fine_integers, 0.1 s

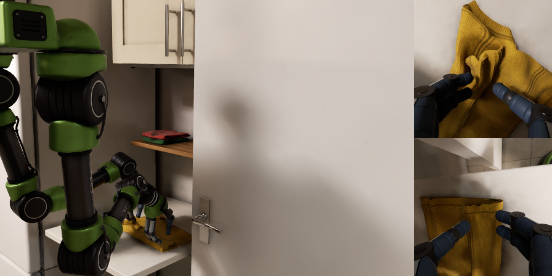R 520 -21 912, 26 0 -97, -97 -1 -26, 34, tips 0 -26 146, 12 25 146, -12 25 146. L 568 193 911, 0 0 -100, 96 29 0, 27, tips 0 22 144, 12 -22 145, -12 -22 146. Camera -379 -1027 1492, 73 66 -17, 67 -74 2
51961,-2061,91240,-20941,20767,-2785,3438,0,-2621,14572,1151,2528,14618,-1151,2525,14616,56765,19337,91089,18715,25230,-24,2654,0,2185,14380,1151,-2192,14539,-1152,-2164,14562

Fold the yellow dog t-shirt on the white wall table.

51957,-2058,91247,-20938,20765,-2782,3447,0,-2615,14576,1151,2574,14597,-1151,2597,14621,56406,19585,89613,18945,25077,-45,3355,0,2610,14586,1151,-2492,14639,-1151,-2464,14662
